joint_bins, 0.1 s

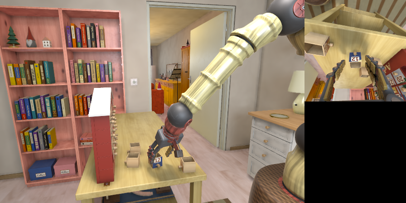R joints 15 -5 44 102 -58 37 109, 497 -274 72, 12 -56 -82, 98 21 -1, 70. Torso joints 62. Base. Camera 650 369 448, -19 -96 -19, -98 20 -2

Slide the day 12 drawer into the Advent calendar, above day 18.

130 130 131 126 124 125 132 135 128 128 128 128
